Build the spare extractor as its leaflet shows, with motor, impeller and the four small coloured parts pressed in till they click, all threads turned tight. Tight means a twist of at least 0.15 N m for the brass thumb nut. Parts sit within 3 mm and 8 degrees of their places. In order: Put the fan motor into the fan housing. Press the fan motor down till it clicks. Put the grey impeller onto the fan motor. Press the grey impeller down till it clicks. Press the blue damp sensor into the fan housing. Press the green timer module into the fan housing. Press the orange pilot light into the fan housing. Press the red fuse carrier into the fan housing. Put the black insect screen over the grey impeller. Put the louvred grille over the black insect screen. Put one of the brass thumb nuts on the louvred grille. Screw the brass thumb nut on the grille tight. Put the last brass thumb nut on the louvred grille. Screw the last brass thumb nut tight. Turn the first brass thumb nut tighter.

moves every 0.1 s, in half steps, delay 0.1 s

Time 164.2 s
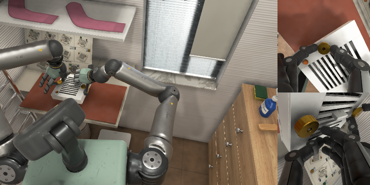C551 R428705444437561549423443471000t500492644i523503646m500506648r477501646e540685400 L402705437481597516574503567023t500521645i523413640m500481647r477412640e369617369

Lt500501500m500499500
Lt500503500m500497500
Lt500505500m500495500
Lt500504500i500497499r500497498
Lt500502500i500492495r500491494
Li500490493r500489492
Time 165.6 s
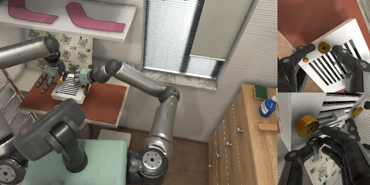C551 R428705444437561549423443471000t500492644i523503646m500506648r477501646e541685400 L402705437490599509575502567032t500526645i523399631m500476647r477401632e367618370

L497500503486500483500r500496496
hold
Ri500498500m500497499 L500498497499500498500
hold
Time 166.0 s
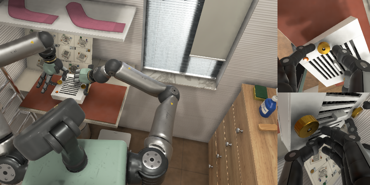C551 R428705444437561549423443471000t500492644i523503646m500506647r477501646e541685400 L402705437500600500575500567032t500526645i523399631m500476647r477401633e364621371

Lt500499500m500502500r500496496
Lt500495500m500505500
L502500499m500506500
L502500499500502500500t500495500m500506500r500496496
Lt500495500m500506500
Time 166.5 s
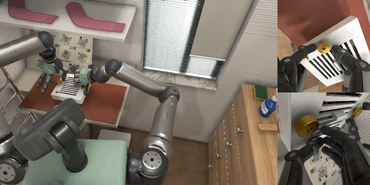C551 R428705444437561549423443471000t500492644i523503646m500506648r477501646e541685400 L402705437500600500575500567026t500523645i523399631m500479647r477402633e364621371

Lt500495500m500501500
L500498497500502500500t500499500m500504499
Lt500495498i500500499m500510496r500497497
L500500497500504500500t500492497i500503502m500516494r500501500
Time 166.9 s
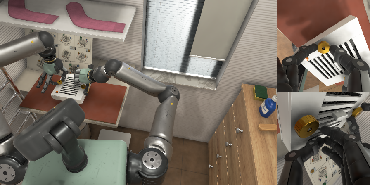C551 R428705444437561549423443471000t500492644i523503646m500506648r477501646e541685400 L402705437500600500576500565022t500520645i523399631m500481648r477402633e364621371

L502500499500534500500t500489496i500506505m500518493r500503503
L502498499500570500500i500506505r500505503
L502498499500590500500i500505503m500518493r500504503
Rm500496498 L502498499500594500500i500504503r500504503e507496499
